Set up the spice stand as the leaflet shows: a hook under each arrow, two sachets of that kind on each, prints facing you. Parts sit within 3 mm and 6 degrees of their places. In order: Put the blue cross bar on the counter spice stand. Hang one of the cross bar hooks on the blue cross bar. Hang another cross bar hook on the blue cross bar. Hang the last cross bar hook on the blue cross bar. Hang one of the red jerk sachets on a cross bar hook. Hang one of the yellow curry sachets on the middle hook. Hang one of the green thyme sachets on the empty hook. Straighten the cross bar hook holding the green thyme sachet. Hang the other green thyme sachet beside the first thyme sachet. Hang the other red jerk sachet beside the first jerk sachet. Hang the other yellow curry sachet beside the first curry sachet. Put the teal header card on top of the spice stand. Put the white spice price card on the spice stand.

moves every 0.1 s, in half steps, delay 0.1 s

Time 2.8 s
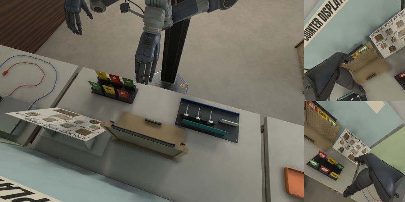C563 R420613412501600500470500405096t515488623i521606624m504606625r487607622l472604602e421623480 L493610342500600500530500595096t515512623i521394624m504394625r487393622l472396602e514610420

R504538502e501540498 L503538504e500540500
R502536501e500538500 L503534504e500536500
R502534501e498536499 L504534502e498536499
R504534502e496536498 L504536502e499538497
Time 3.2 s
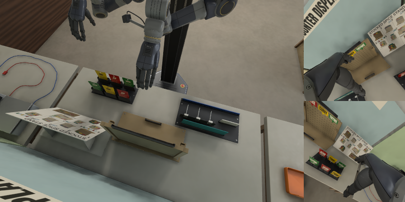C563 R420621412500600500470500405096t515488623i521606624m504606625r487607622l472604602e421632480 L493618342500600500530500595096t515512623i521394624m504394625r487393622l472396602e514619420

R504528502e493532496 L502530501e497534496
R504514502e496518495 L502514501
hold
hold
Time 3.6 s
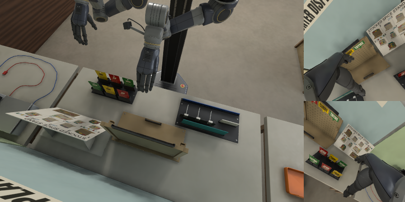C563 R420626412500600500470500405096t515488623i521606624m504606625r487607622l472604602e420638480 L493624342500600500530500595096t515512623i521394624m504394625r487393622l472396602e514626420

R504500502
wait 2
Lm500502500
Li498500500m500519499r500511501l500502501
Li496500500m500544485r500542494l502524507
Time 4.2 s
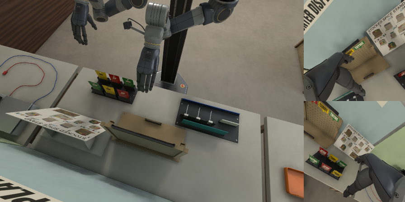C563 R420626412500600500470500405096t515488623i521606624m504606625r487607622l472604602e420638480 L493624342500600500530500595096t515512623i521394624m504394625r487393622l472396602e514626420

Li495500500m501554462r502563467l506554496
Lm502539457r503549448l507560468
Li498500500m502516471r502521458l505536455
Lm501504488l501510466
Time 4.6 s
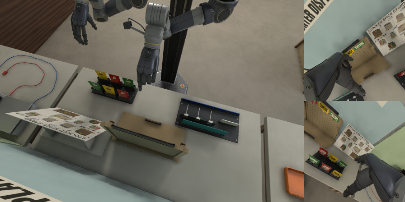C563 R420626412500600500470500405096t515488623i521606624m504606625r487607622l472604602e420638480 L493624342500600500530500595073t515512623i516396624m505453590r489458589l477452596e514626420

Lm500501494
Lm500500495r500500498l500498495
Rm500498500 Lr500500498l500499497
Ri498500500m500481499r500489501l500498501 Lr500500498l501500498
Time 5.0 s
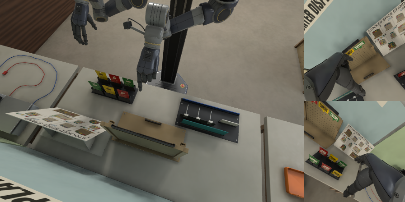C563 R420626412500600500470500405096t515488623i521606624m504606625r487607622l472604602e420638480 L493624342500600500530500595072t515512623i515394624m506457576r490461570l478461562e514626420

Ri496500500m500456485r500458494l502476507 Lr500500498
Ri495500500m502446462r502437467l506446496
Rm502461457r503451448l507440468
Ri498500500m502484470r502479458l505464455 Lr500499499
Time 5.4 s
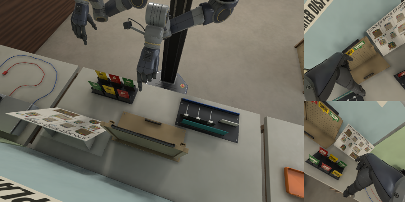C563 R420626412500600500470500405080t515488623i517606624m504560608r488560612l474575609e420638480 L493624342500600500530500595072t515512623i515394624m506456574r490461567l479461560e514626420

Rl501490466
Rm500499494
Rm500500496r500500498l500502495
Rr500500498l500501497 L504500500
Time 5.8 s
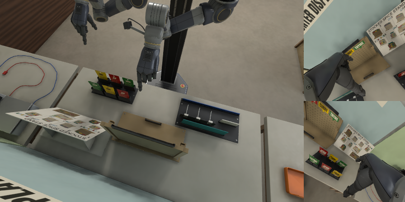C563 R420626412500600500470500405072t515488623i515605624m506544576r490539570l478538562e420638480 L493624342500600500530500595072t515512623i515394624m506456574r490460567l479461560e514626420

Rr500500498l501500498 L512502495498498499500
Rr500500498 L526504484496494495500e507514483
L538506475492492494500e513524471
L552508466489488490500e520534466
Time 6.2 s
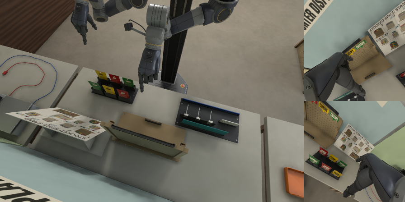C563 R420626412500600500470500405072t515488623i515606624m506544575r490539568l479539560e420638480 L495624340502600499528501596072t515512623i515394624m506456574r490460567l479461560e515627418

Rr500501499 L566512460489486487500e527540458
L577516457487484486500e536548453
L589518456484482483500e545554449
L599522457484482478500e557560448
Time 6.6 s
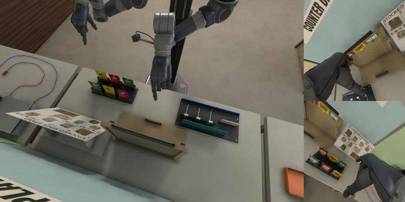C563 R420626412500600500470500405072t515488623i515606624m506544575r490540567l479539560e420638480 L509627331512599491518507598072t515512623i515394624m506456574r490460567l479461560e521636409

L605530463486482475500e567564450
L609536469489484474500e578566455
L611542477490484472500e589568463
L612548489493486471500e597568474
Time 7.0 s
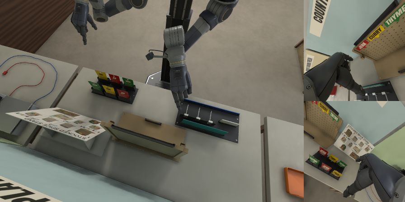C563 R420626412500600500470500405072t515488623i515606624m506544575r490540567l479539560e420638480 L532633322531593483507515599072t515512623i515394624m506456574r490460567l479461560e536650399

L606554500496490473500e601564488
L596554506499494477500e602556500
L579550510499500486500e596546506
L554542508498506499500e587538510
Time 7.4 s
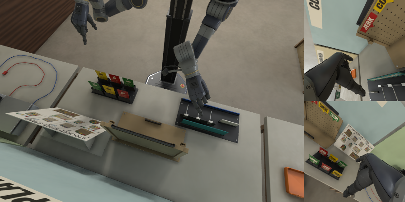C563 R420626412500600500470500405072t515488623i515606624m506544575r490540567l479539560e420638480 L558646321552584483503518598072t515512623i515394624m506456574r490460567l479461560e563667396

L533534511496512512500e579528512
L518530514496516516500e572524518
L508530520499518520500e565520523
L498530529500518521500e558518528
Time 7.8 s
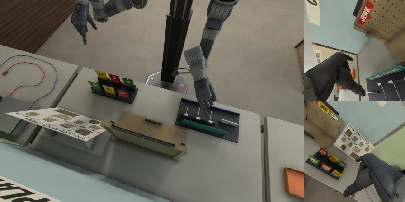C563 R420626412500600500470500405072t515488623i515606624m506544575r490540567l479539560e420638480 L564654323543587476511521597072t515512623i515394624m506456574r490460567l479461560e580673401

L491530534504518522500e550516533
L486528540506518523500e543512534
L482524543506516523500e536512535
L478520545508516524500e529510536
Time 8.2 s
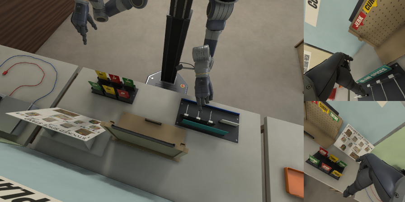C563 R420626412500600500470500405072t515488623i515606624m506544575r490540567l479539560e420639480 L560661331525593474521521595072t515512623i515394624m506456574r490460567l479461560e589676409

L477514544508514524500e521508534
L478510542507512522500e515506531
L479506539506510519500e512506524
L481502533507510517500e509504521
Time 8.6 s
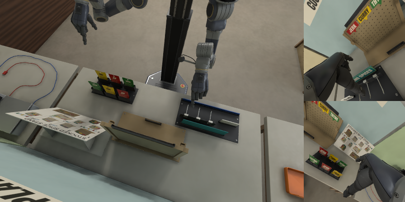C563 R420626412500600500470500405072t515488623i515606624m506544575r490540567l479539560e420638480 L555664340507597476527521594072t515512623i515394624m506456574r490460567l479461560e593677415

L484500526505508516500e507502517
L489500521503504511500e504502514
L494500515503502506500e501502507
L499498506501502503500e501500503
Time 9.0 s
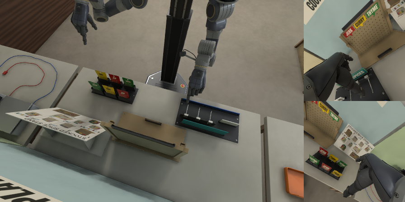C563 R420626412500600500470500405072t515488623i515606624m506544575r490540567l479539560e420638480 L550664346495598480530521593072t515512623i515394624m506456574r490460567l479461560e594678419

Le502500501
hold
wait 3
L503500504
hold
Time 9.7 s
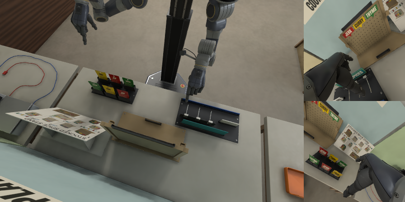C563 R420626412500600500470500405072t515488623i515606624m506544575r490540567l479539560e420638480 L550664346494598480530521593072t515512623i515394624m506456574r490460567l479461560e594678419

L504498502
hold
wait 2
Le514498491
Le531494485
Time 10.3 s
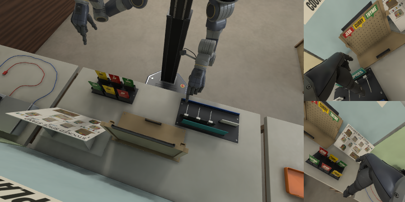C563 R420626412500600500470500405072t515488623i515606624m506544575r490540567l479539560e420638480 L550664346494598480530521593072t515512623i515394624m506456574r490460567l479461560e594678419

Le540490480
Le543486478
Le550482474
Le556476471
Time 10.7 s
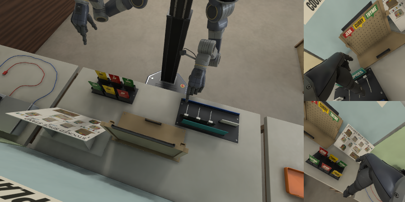C563 R420626412500600500470500405072t515488623i515606624m506544575r490540567l479539560e420638480 L550664346494598480530521593072t515512623i515394624m506456574r490460567l479461560e605675414

Le561470466
Le563464463
Le563458461
Le562450460
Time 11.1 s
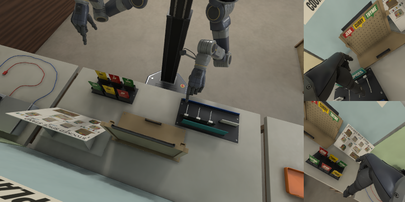C563 R420626412500600500470500405072t515488623i515606624m506544575r490540567l479539560e420638480 L550664346494598480530521593072t515512623i515394624m506456574r490460567l479461560e618667406

Le560442459
Le558436458
Le554430458
Le548426460
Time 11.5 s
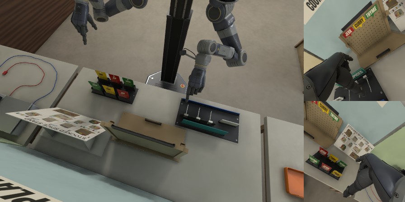C563 R420626412500600500470500405072t515488623i515606624m506544575r490540567l479539560e420638480 L550664346494598480530521593072t515512623i515394624m506456574r490460567l479461560e628657400

Le541422461
Le535416460
Le529412461
Le520412466
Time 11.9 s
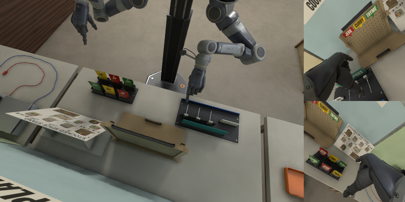C563 R420626412500600500470500405072t515488623i515606624m506544575r490540567l479539560e420639480 L550664346494598480530521593072t515512623i515394624m506456574r490460567l479461560e639634388

Le515406467
Le509408471
Le501408473
Le491406475
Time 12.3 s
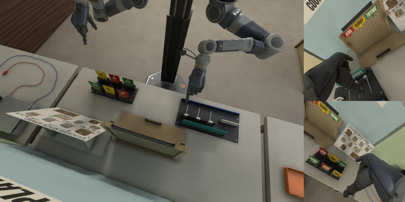C563 R420626412500600500470500405072t515488623i515606624m506544575r490540567l479539560e420638480 L550664346494598480530521593072t515512623i515394624m506456574r490460567l479461560e641619383

Le486406479
Le487434486
hold
hold
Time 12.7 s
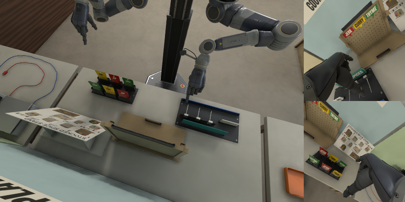C563 R420626412500600500470500405072t515488623i515606624m506544575r490540567l479539560e420639480 L550664346494598480530521593072t515512623i515394624m506456574r490460567l479461560e638601379

hold
hold
hold
R500502500
R498506499499502502500e503500511
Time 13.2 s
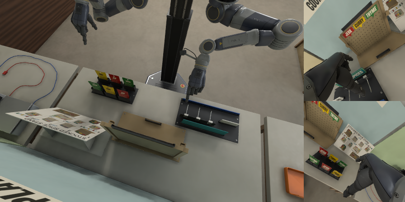C563 R420626412500600500470500405072t515488623i515606624m506544575r490540567l479539560e420638480 L550664346494598480530521593072t515512623i515394624m506456574r490460567l479461560e638600379

R496512498497502505500e508502524
R493518496494502508500e513504536
R492526494493502510500e519506546
R493534492492502511500e526504554
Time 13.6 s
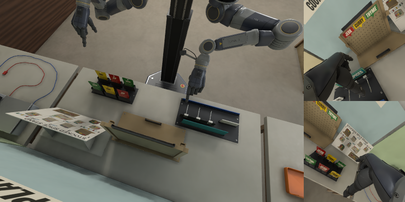C563 R418630411496600497468496405072t515488623i515606624m506544575r490540567l479539560e421639485 L550664346494598480530521593072t515512623i515394624m506456574r490460567l479461560e638600379

R496540491489500512500e533506562
R499544493487498511500e538508565
R507544495485496510500e545508564
R514542494483496511500e552508564
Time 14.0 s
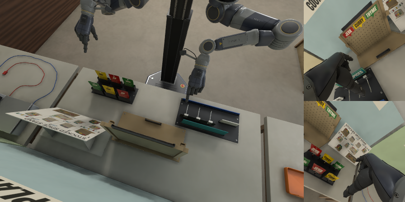C563 R418641408487598488470485406072t515488623i515606624m506544575r490540567l479539560e431640502 L550664346494598480530521593072t515512623i515394624m506456574r490460567l479461560e638600379

R523540494480494508500e556506561
R532534494478492507500e559506556
R538526493478494504500e558506549
R540516492476494503500e557504541
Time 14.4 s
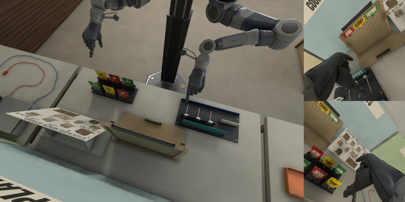C563 R424648406483595472476469408072t515488623i515606624m506544575r490540567l479539560e443642514 L550664346494598480530521593072t515512623i515394624m506456574r490460567l479461560e638600379

R539508491477494501500e552504534
R536500492479496500500e545504526
R531496494481496501500e539504521
R524496497487496500500e528502515
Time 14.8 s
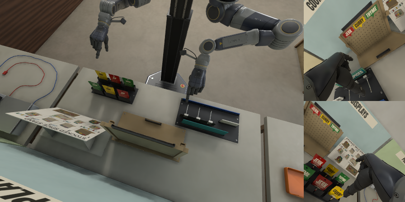C563 R431649403483589459479456413072t515488623i515606624m506544575r490540567l479539560e452642519 L550664346494598480530521593072t515512623i515394624m506456574r490460567l479461560e638600379

R516496499491498500500e516502508
Re507500504
R502498501498500499500
hold
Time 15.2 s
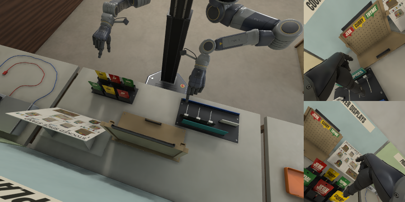C563 R434648402483587453480451415072t515488623i515606624m506544575r490540567l479539560e456643522 L550664346494598480530521593072t515512623i515394624m506456574r490460567l479461560e638600379

hold
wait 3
R500498504
hold
hold
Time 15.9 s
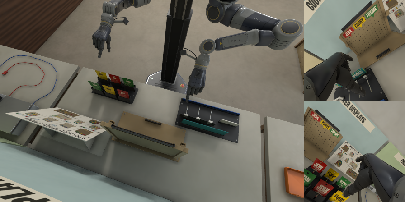C563 R433648403484587453480451415072t515488623i515606624m506544575r490540567l479539560e456643522 L550664346494598480530521593072t515512623i515394624m506456574r490460567l479461560e638600379

R501500503
Re509518491
Re521548477
Re528564465
Re531564458
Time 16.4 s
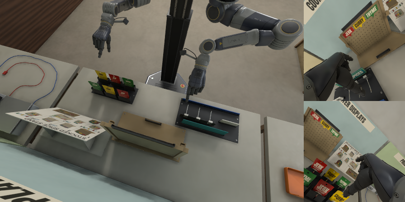C563 R433649403483587453480450415072t515488623i515606624m506544575r490540567l479539560e459647520 L550664346494598480530521593072t515512623i515394624m506456574r490460567l479461560e638600379

Re531562453
Re532560449
Re530556443
Re529550441
